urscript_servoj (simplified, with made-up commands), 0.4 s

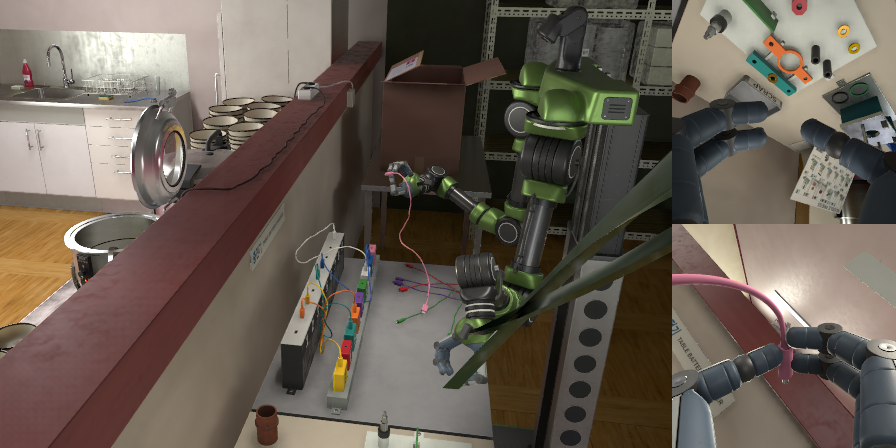R joints 34 -6 119 85 -90 -50, 507 -235 446, 63 56 54, -15 -60 79, 3, tips 0 -10 126, 12 10 130, -12 11 130. L joints 62 10 123 -25 -98 -113, 295 656 292, 37 21 -91, -65 75 -9, 25, tips 0 21 129, 12 -20 131, -12 -20 130. Torso joints 717. Base. Camera 362 1750 1097, 15 -91 -39, -99 -17 1
right: servoj([0.5851, -0.1002, 2.0724, 1.4754, -1.5792, -0.8697])
right: rq_move(249)
right: set_thumb([0.000, -0.010, 0.126])
right: set_index([0.012, 0.010, 0.130])
right: set_middle([-0.012, 0.011, 0.130])
left: servoj([1.0841, 0.1770, 2.1428, -0.4384, -1.7162, -1.9690])
left: rq_move(205)
left: set_thumb([0.000, 0.021, 0.129])
left: set_index([0.012, -0.020, 0.131])
left: set_middle([-0.012, -0.020, 0.130])
set_torso([0.717])
set_base([0.000, 0.000, 0.0000])

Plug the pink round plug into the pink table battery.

right: servoj([0.6138, -0.1497, 1.8203, 1.5321, -1.4560, -0.7212])
right: rq_move(255)
right: set_thumb([0.000, 0.001, 0.120])
right: set_index([0.012, 0.000, 0.124])
right: set_middle([-0.012, 0.000, 0.124])
set_base([0.000, 0.000, 0.0001])
